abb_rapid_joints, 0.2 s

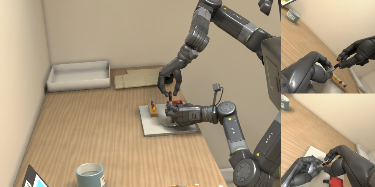R joints 136 39 -114 125 -105 73 -88, 466 -121 139, 0 1 -100, 100 -6 0, 14, tips 15 32 125, 24 61 125, 6 61 125, -10 40 66, -21 39 59. L joints 44 13 -74 119 -38 -71 152, 466 -115 83, 55 -83 -9, -83 -55 0, 6, tips 15 -35 124, 24 -56 126, 5 -57 125, -10 -43 56, -22 -42 51. Torso joints 182. Base. Camera 558 1551 741, 1 -94 -34, -100 1 -6
T_ROB_R: MoveAbsJ [135.8,38.6,-113.9,124.9,-104.8,72.5,-88.1], vmax, fine, tool0;
T_ROB_R: g_MoveTo 14.2;
T_ROB_R: Set_thumb [14.7,32.2,124.6];
T_ROB_R: Set_index [24.0,61.3,125.3];
T_ROB_R: Set_middle [5.9,61.4,124.8];
T_ROB_R: Set_ring [-9.8,40.5,65.7];
T_ROB_R: Set_little [-21.5,39.3,59.4];
T_ROB_L: MoveAbsJ [43.6,12.7,-73.6,118.6,-38.1,-71.0,152.1], vmax, fine, tool0;
T_ROB_L: g_MoveTo 6.3;
T_ROB_L: Set_thumb [14.7,-34.7,124.2];
T_ROB_L: Set_index [23.7,-55.7,125.9];
T_ROB_L: Set_middle [5.2,-56.5,125.1];
T_ROB_L: Set_ring [-10.3,-42.8,55.8];
T_ROB_L: Set_little [-22.1,-42.2,50.7];
Set_torso [181.7];
Set_base [0.0,0.0,0.0];

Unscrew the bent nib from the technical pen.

T_ROB_R: MoveAbsJ [135.6,27.3,-113.4,118.6,-96.7,88.8,-59.8], vmax, fine, tool0;
T_ROB_R: g_MoveTo 13.6;
T_ROB_R: Set_thumb [14.6,32.7,124.7];
T_ROB_R: Set_index [24.1,61.2,125.3];
T_ROB_R: Set_middle [5.9,61.4,124.6];
T_ROB_R: Set_ring [-9.8,40.5,66.1];
T_ROB_R: Set_little [-21.3,38.7,60.0];
T_ROB_L: g_MoveTo 0.0;
T_ROB_L: Set_thumb [16.0,-55.2,116.9];
T_ROB_L: Set_index [20.6,-41.1,119.9];
T_ROB_L: Set_middle [5.5,-47.7,120.7];
T_ROB_L: Set_ring [-10.7,-42.3,55.7];
T_ROB_L: Set_little [-21.4,-41.4,51.4];
